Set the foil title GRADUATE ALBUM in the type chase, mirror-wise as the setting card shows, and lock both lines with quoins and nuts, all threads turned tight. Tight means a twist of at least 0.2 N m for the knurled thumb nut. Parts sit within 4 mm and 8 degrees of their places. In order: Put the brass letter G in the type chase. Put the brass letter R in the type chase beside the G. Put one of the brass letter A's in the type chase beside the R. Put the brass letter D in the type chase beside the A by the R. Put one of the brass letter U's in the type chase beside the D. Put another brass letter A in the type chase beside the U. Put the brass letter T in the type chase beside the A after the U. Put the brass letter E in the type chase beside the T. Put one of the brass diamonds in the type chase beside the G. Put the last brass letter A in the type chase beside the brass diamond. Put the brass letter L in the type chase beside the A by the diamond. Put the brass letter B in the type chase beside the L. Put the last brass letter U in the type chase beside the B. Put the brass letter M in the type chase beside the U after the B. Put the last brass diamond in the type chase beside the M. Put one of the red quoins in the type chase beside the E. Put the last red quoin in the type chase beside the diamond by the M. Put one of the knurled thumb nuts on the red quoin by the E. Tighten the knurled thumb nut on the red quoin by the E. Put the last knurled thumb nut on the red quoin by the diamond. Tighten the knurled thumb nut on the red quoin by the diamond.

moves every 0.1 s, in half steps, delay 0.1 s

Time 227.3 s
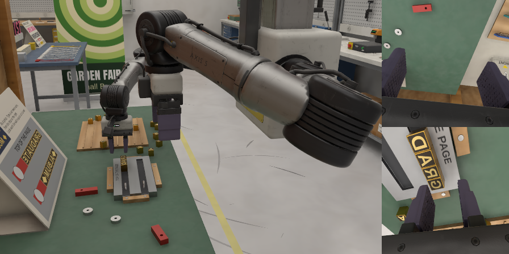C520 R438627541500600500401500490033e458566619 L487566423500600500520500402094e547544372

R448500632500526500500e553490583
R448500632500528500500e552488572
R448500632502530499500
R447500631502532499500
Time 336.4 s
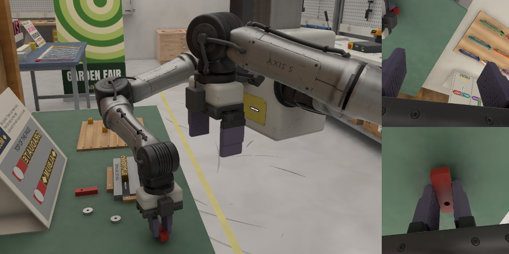C520 R481635441500600499589500545020e444574512 L509566406500600500548500412094e579543372

R468452557500508500500 L463502564
R449476593502510499500 L474502544
R438494615502514499500 L489500525
R433498622500518500500
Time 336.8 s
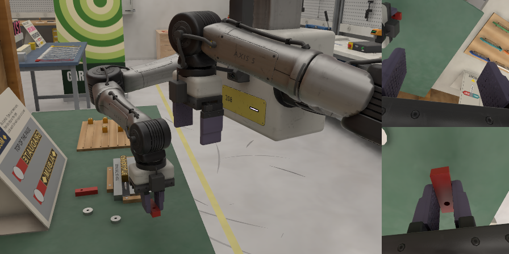C520 R475625452500600499591500540020e435568523 L501566419500600500548500412094e565540372

R431500626500520500500e453490634
R431502626502518499500e464488637
R435504617502516499500e476490633
R443508603502514499500e489498619
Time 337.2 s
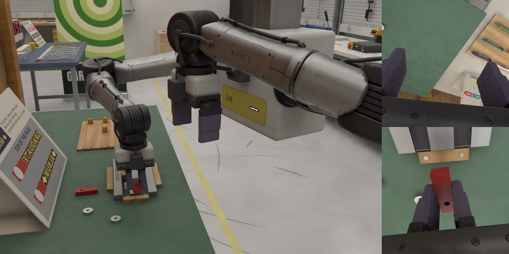C520 R460625479500600499596500528020e425566552 L501566420500600500548500412094e565540373

R462514572e497504584
R480520541500504500500e500502546
R490514515e501504518
hold
